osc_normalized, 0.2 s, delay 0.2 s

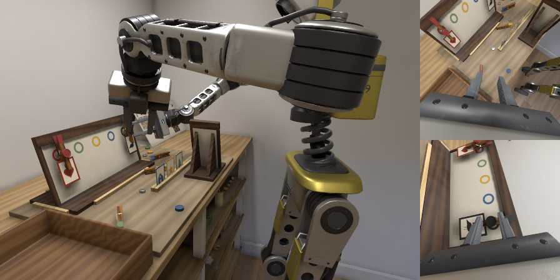R 613 -154 168, 87 44 -22, 28 -7 96, 34. L 460 237 273, 23 -49 -84, -97 -21 -14, 34. Base. Camera 273 786 406, 6 -96 -27, -100 -6 2

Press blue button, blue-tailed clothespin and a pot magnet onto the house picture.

[-0.045, -0.035, 0.028, 0.185, 0.122, -0.174, 0.38, -0.092, -0.129, -0.243, 0.087, 0.130, 0.177, 0.38, 0.000, 0.000, 0.000]
